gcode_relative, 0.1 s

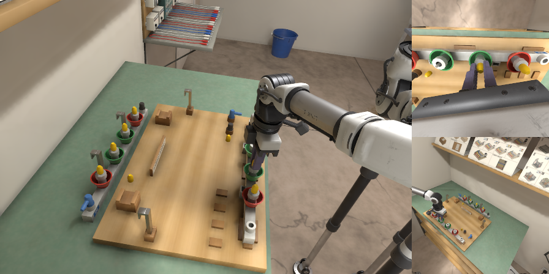R 539 52 111, 1 0 -100, -25 97 0, 15. Base. Camera 638 629 652, 5 -77 -64, -99 -14 9

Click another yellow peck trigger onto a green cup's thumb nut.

G91 G1 X0.1 Y-0.1 Z-2.1 A0.0 B0.0 C0.0 S7.7
